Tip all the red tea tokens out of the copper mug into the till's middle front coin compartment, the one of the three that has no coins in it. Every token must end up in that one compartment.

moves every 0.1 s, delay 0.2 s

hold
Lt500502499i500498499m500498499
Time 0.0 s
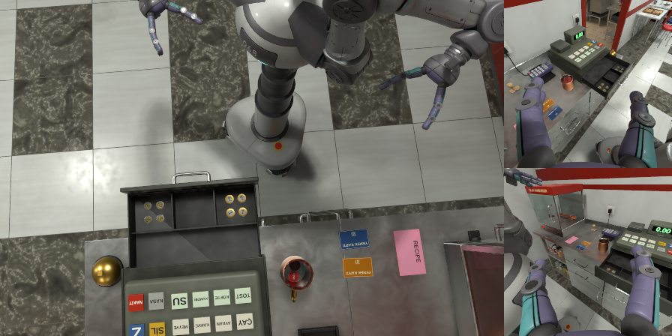C581 R470656342563518424424495436083t500450596i508549597m492549597e438667427 L571642300434542438434507575083t500550596i508451597m492451597e546624342

Lt500509496i500491496m500491496
Lt500517489i500483489m500483489
Lt500520485i500480485m500480485
Lt500516486i500484486m500484486
Lt500509491
hold
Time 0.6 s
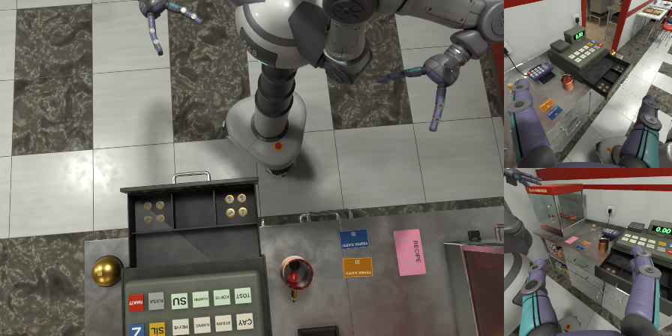C581 R470656342563518424424495436083t500450596i508549597m492549597e438667427 L571642300434542438434507575083t500564587i508437589m492437589e546624342

hold
hold
L500501499
L502504496503499500500
L504510492508497499500e502500495
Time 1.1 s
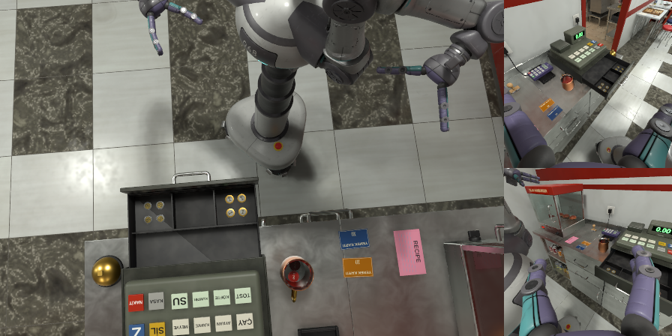C581 R470656342563518424424495436083t500450596i508549597m492549597e438667427 L571642300434542438434507575083t500573578i508427580m492427580e546624342

L506518487512495498500e503499493
L508526482516493497500e504499488
L511533479520491495500e505500484
L513541478523490493500e506501481
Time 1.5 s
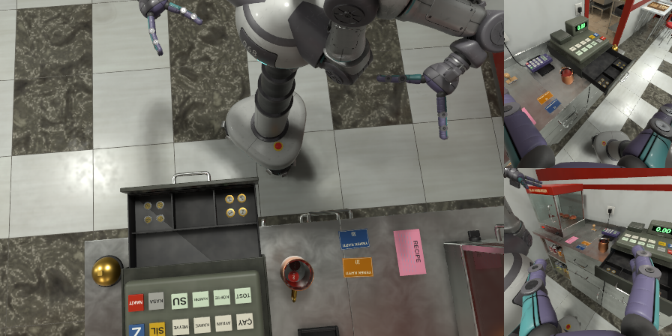C581 R470656342563518424424495436083t500450596i508549597m492549597e438667427 L573647297437549440431500572083t500573578i508427579m492427579e547624340

L515547479526489490500e507501478
L516553480527489487500e508502475
L518557482526490484500e509504473
L519559485525491481500e510507471
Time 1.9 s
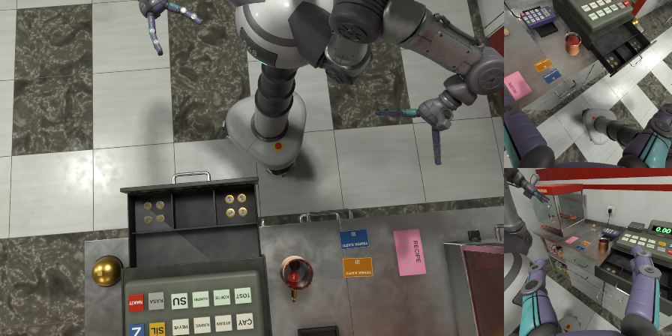C581 R470656342563518424424495436083t500450596i508549597m492549597e438667427 L578665288452574453420485559083t500573578i508427579m492427579e550624332

L520559486522493478500e510509470
L519558486517496476500e511511470
L516557485512499476500e511513470
L511554482506502477500e512515471
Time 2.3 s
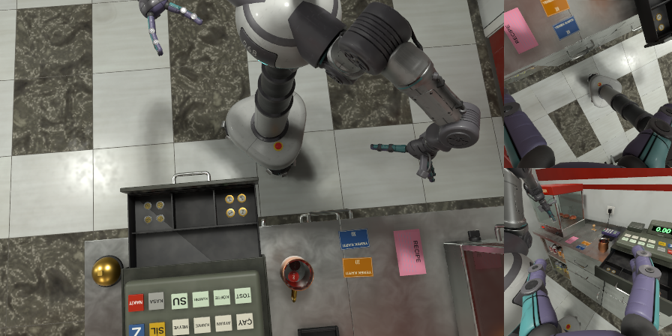C581 R470656342563518424424495436083t500450596i508549597m492549597e438667427 L588694280485597483409493542083t500573578i508427579m492427579e555628316

L505551477500505480500e513517472
L496548473493507484500e513519473
L486545470487508490500e513520475
L476540468482509496500
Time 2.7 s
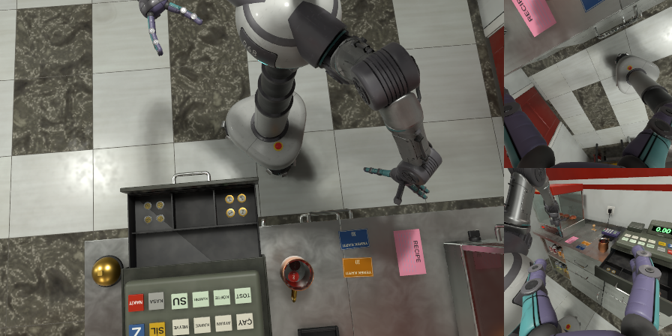C581 R470656342563518424424495436083t500450596i508549597m492549597e438667427 L592717272515598490413518546083t500573578i508427579m492427579e561635303

L466534468479509502500e515521481
L458526470476507508500e515521483
L453518472475505514500e514522485
L451509475475503518500e514520488
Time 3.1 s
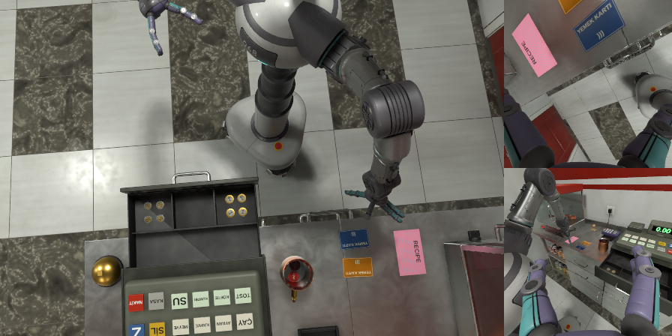C581 R470656342563518424424495436083t500450596i508549597m492549597e438667427 L580734258515591462419534549083t500573578i508427579m492427579e567645295

L452500479476502520500e514519490
L456493483477500522500e513517492
L462487486479499523500e512516494
L468484490482498522500e510514495
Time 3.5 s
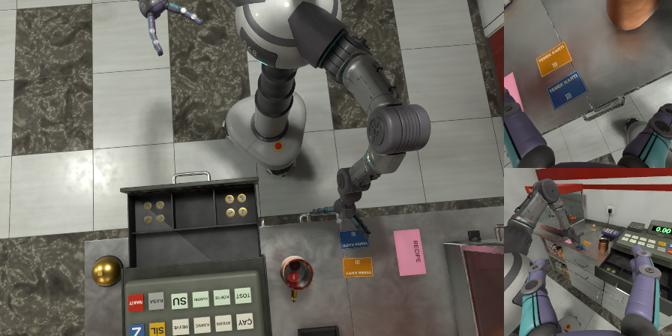C581 R470656342563518424424495436083t500450596i508549597m492549597e438667427 L561737248494575435414529542083t500573578i508427579m492427579e571651291

L474483492485498519500e509512496
L481485494488498516500e507510497
L487487496491499513500e504508498
L492491498494499509500e504505499
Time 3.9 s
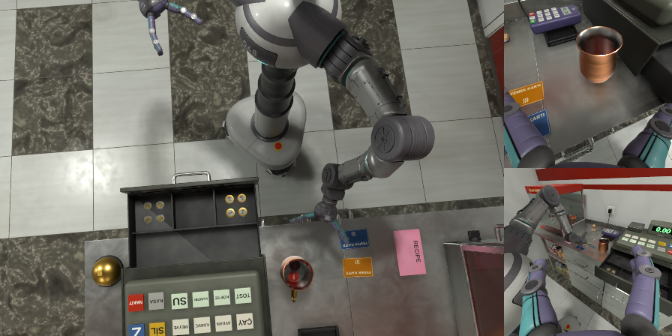C581 R470656342563518424424495436083t500450596i508549597m492549597e438667427 L546730243475550417406510534083t500573578i508427579m492427579e575657288

L497495499497499504500
L499498500499500501500
hold
hold
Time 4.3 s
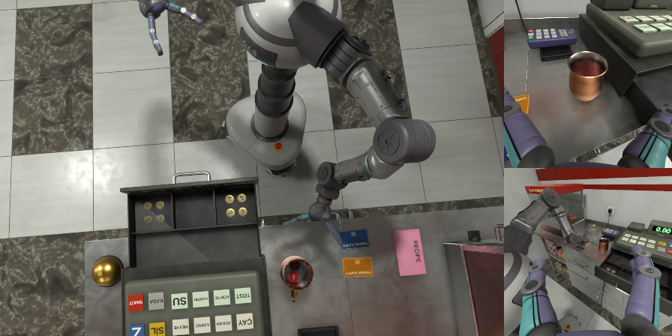C581 R470656342563518424424495436083t500450596i508549597m492549597e438667427 L542726242471538412405500531083t500573578i508427579m492427579e577660288

L499504497t500499501i500501501m500501501
L498508494t500496504i500504504m500504504
L497513489t500493507i500508507m500508507
L496516486t500490509i500510508m500510508
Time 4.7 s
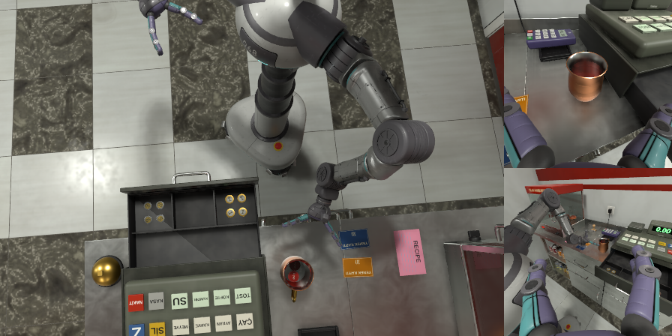C581 R470656342563518424424495436083t500450596i508549597m492549597e438667427 L541727241471537412405500532083t500573579i508428581m492428581e576660288

L495519485i500511508m500511508
L495519484i500510507m500510507
L494518484t500502498i500503502m500503502
L494516484t500511490i500503502m500503502
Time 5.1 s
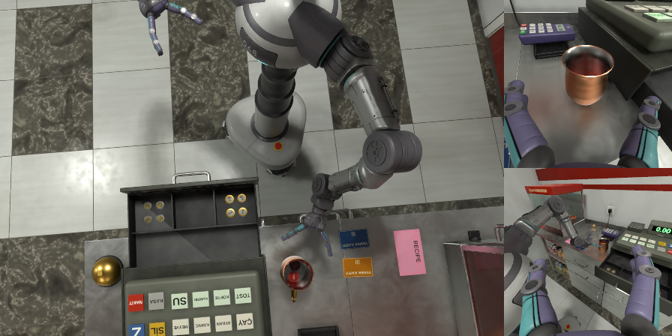C581 R470656342563518424424495436083t500450596i508549597m492549597e438667427 L540734235471538412405500532083t500562589i508438589m492438589e574667284

L495514485t500491506i500503502m500503502
L495511485t500477511i500512505m500512505
L495508485t500501498i500502501m500502501
L495507486t500507495i500501501m500501501
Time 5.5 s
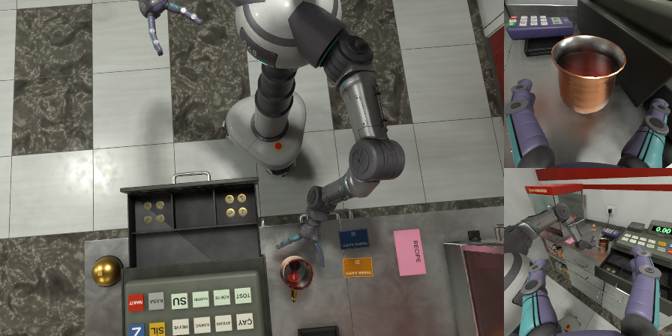C581 R470656342563518424424495436083t500450596i508549597m492549597e438667427 L537741228471538412405500532083t500563588i508443592m492443592e568674282

L496506487t500509495i500499500m500499500
L496505488t500497502i500502501m500502501
L497504491t500492505i500504502m500504502
L498502494t500492505
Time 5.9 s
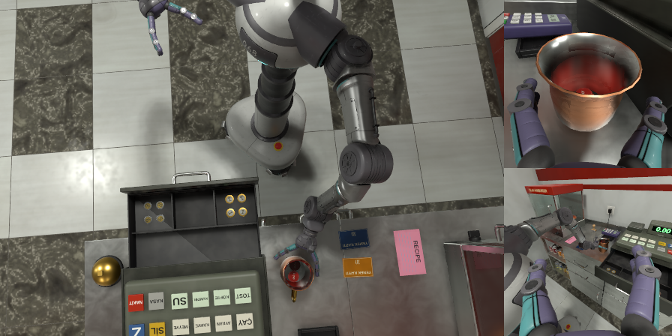C581 R470656342563518424424495436083t500450596i508549597m492549597e438667427 L535744222471538412405500532083t500563588i508446594m492446594e564679281

L499501496
Lt500495503
Li500502501m500502501
L500499501t500488504i500510503m500510503
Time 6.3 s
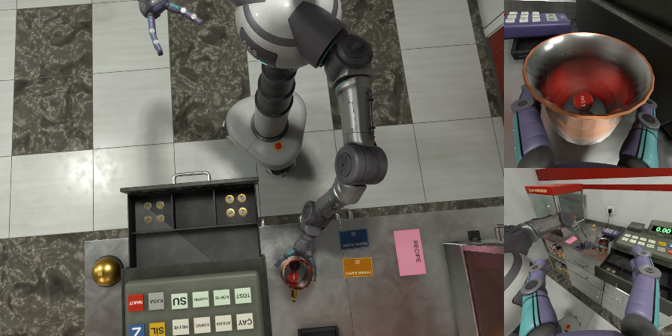C581 R470656342563518424424495436083t500450596i508549597m492549597e438667427 L534745219471538412405500532083t500555593i508449596m492449596e562681281

Lt500499501i500499500m500499500
Lt500498501i500501500m500501500
Lt500497500i500502499m500502499
Lt500495500
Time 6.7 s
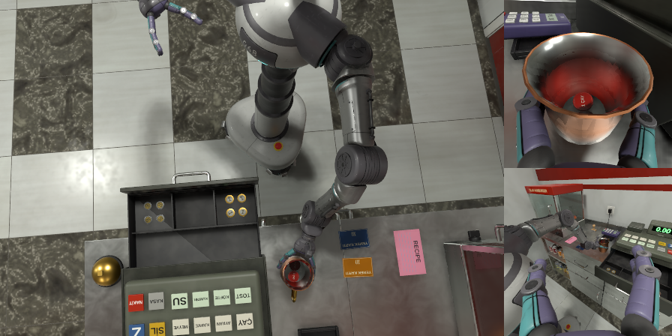C581 R470656342563518424424495436083t500450596i508549597m492549597e438667427 L534745219471538412405500532083t500549596i508452597m492452597e562681281

Lt500495500i500504500m500504500
Lt500496500i500505500m500505500
Lt500497500i500505500m500505500
Lt500497500i500505500m500503500
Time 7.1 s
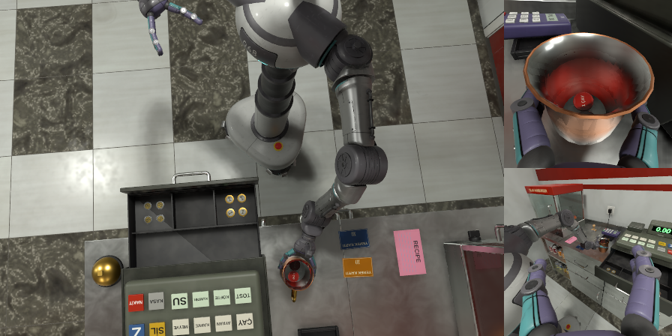C581 R470656342563518424424495436083t500450596i508549597m492549597e438667427 L534745219471538412405500532076t500544596i508457597m492457597e562681281

Lt500489502i500508502m500508502
Lt500473501i500519502m500520502
Lt500459495i500531499m500532499
L500499500i500532498m500532498
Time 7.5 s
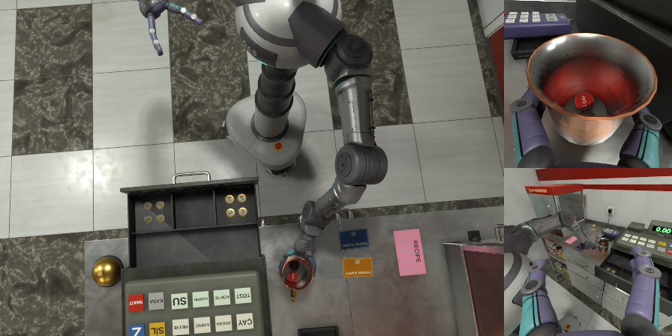C581 R470656342563518424424495436083t500450596i508549597m492549597e438667427 L534745219471538412405500532073t500542596i508459597m492458597e562681281

L500495500t500461493i500533497m500534497
L501487500
L501472500
L500461500
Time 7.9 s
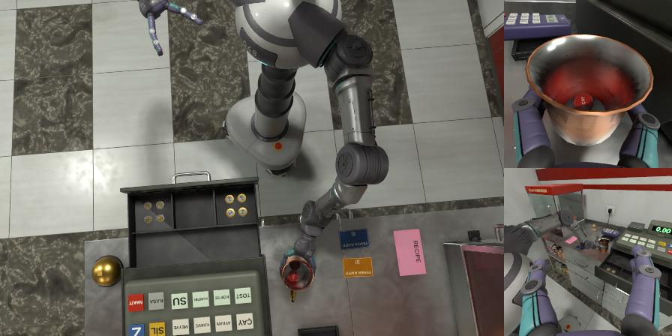C581 R470656342563518424424495436083t500450596i508549597m492549597e438667427 L534744219471538412405500532070t500540597i508459597m492459597e563680281

L500464500
L500474500
L500486500
hold
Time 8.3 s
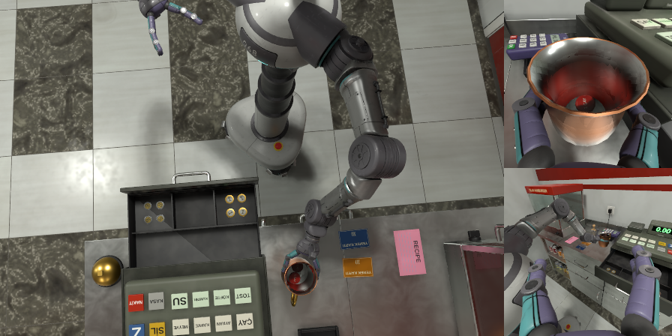C581 R470656342563518424424495436083t500450596i508549597m492549597e438667427 L534730219471538412405500532068t500539597i508460597m492459597e567670282

hold
hold
L497494505499502499500
L493487510499505496500
L486478516499508493500
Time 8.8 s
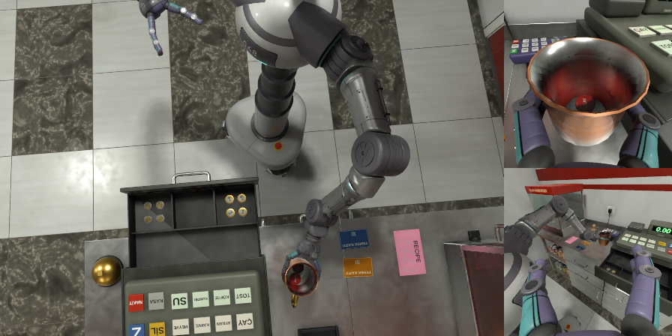C581 R470656342563518424424495436083t500450596i508549597m492549597e438667427 L534728219471538412405500532068t500539597i508460597m492459597e568667283

L480470522498511490500
L476466524497514488500e487464516
L474466523497515488500
L473470520497514488500
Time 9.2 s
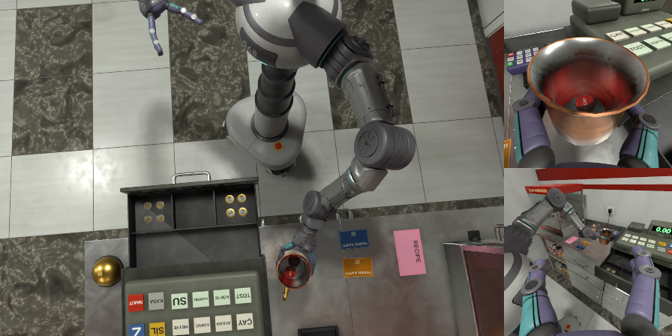C581 R470656342563518424424495436083t500450596i508549597m492549597e438667427 L527717227463539416411512545068t500539597i508460597m492459597e565654288

L473475518496514488500
L472482516495514488500
L471488514494514488500
L471493512493514488500
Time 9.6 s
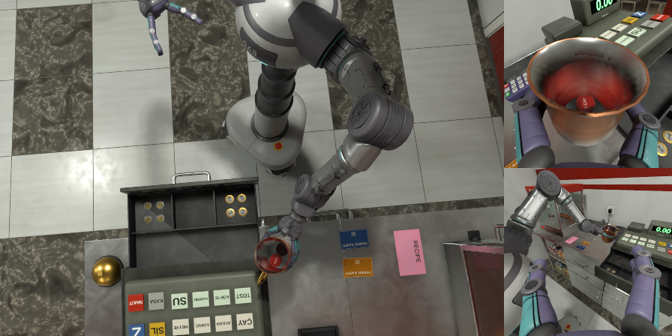C581 R470656342563518424424495436083t500450596i508549597m492549597e438667427 L515705236453543423427530561068t500539597i508460597m492459597e558643296

L471496510493514489500
L471500508492514490500
L471504507492514490500
L471506506491513490500
